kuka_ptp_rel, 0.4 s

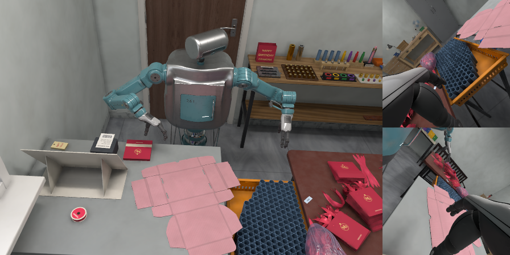R joints 12 55 7 140 86 -77 -26, 370 -219 920, 15 12 -98, 34 93 16, 96, tips 15 -12 123, 21 106 124, 4 106 125. L joints -22 47 57 136 68 -87 8, 342 453 919, 0 0 -100, -100 0 0, 96, tips 15 12 123, 21 -106 124, 4 -106 125. Torso joints 233. Base. Camera 1623 -62 2041, -77 2 -64, -2 100 5

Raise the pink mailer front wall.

R: PTP_REL {A1 -3.62, A2 4.03, A3 5.70, A4 -0.58, A5 3.95, A6 -9.68, A7 0.09}
L: PTP_REL {A1 0.02, A2 0.04, A3 0.12, A4 0.03, A5 0.10, A6 -0.08, A7 0.03}
